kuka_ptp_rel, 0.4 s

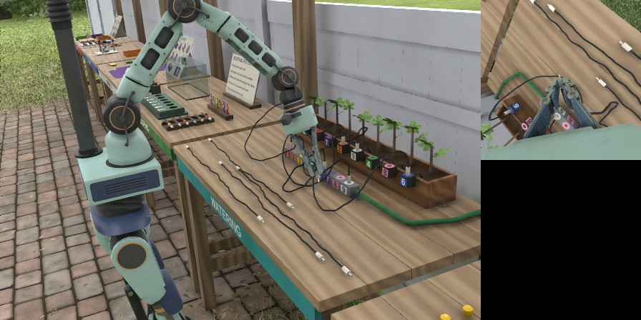R joints 10 33 -12 104 -21 32 -58, 525 -263 1011, 12 -36 -93, -80 52 -30, 10. Torso joints 440. Base. Camera -160 -1485 1595, 32 87 -36, 92 -38 -9

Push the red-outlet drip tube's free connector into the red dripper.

PTP_REL {A1 -5.74, A2 -5.22, A3 1.27, A4 1.68, A5 7.82, A6 1.00, A7 9.03}
GRIP(0.2)
